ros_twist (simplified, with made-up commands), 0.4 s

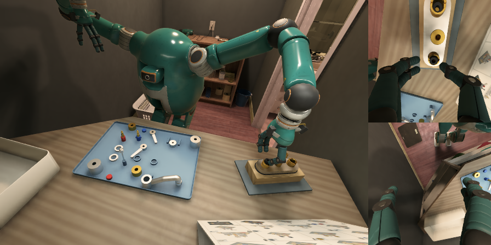R 291 -241 310, 0 0 -100, 0 100 0, 126, tips 0 -75 146, 12 74 147, -12 74 147. L 263 642 117, -4 1 -100, 77 63 -3, 39, tips 0 29 146, 12 -27 147, -12 -27 147. Base. Camera 753 580 545, -67 -39 -63, -55 83 7

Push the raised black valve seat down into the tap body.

right_twist: {linear: {x: 0.000, y: 0.000, z: 0.000}, angular: {x: 0.00, y: 0.00, z: 0.00}}
right_gripper: {position: 0.126}
right_thumb: {thumb_x: 0.000, thumb_y: 0.000, thumb_z: 0.000}
right_index: {index_x: 0.000, index_y: 0.000, index_z: 0.000}
right_middle: {middle_x: 0.000, middle_y: 0.000, middle_z: 0.000}
left_twist: {linear: {x: -0.050, y: -0.029, z: -0.006}, angular: {x: 0.37, y: -0.52, z: -0.02}}
left_gripper: {position: 0.049}
left_thumb: {thumb_x: 0.000, thumb_y: 0.000, thumb_z: 0.000}
left_index: {index_x: 0.000, index_y: 0.000, index_z: 0.000}
left_middle: {middle_x: 0.000, middle_y: 0.000, middle_z: 0.000}
cmd_vel: {linear: {x: 0.000, y: 0.000}, angular: {z: 0.000}}
